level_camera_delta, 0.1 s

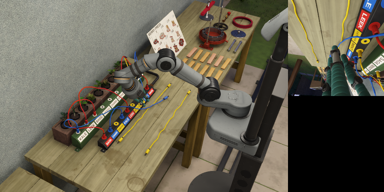R 43 1295 1445, 40 85 35, -86 48 -19, 25. Base. Camera 1417, 2 66 76, 100 -3 0

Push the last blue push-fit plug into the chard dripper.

R523515532504487478499 B500500500
